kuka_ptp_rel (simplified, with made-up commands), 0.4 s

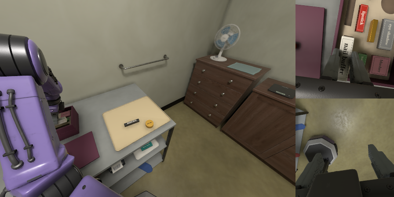R joints 153 -1 -41 78 48 -98 -10, 486 -470 304, 0 0 -100, 0 -100 0, 94. L joints 156 15 -59 105 4 -57 -73, 234 650 147, -30 21 -93, 59 81 -1, 24. Torso joints 651. Base. Camera 127 35 596, 70 30 -64, 40 -92 0

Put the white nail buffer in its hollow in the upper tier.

R: PTP_REL {A1 0.12, A2 -0.16, A3 0.01, A4 0.16, A5 0.00, A6 0.01, A7 0.02}
L: PTP_REL {A1 -0.85, A2 0.67, A3 -0.21, A4 -0.55, A5 0.51, A6 0.63, A7 -0.82}
L: GRIP(19.4)
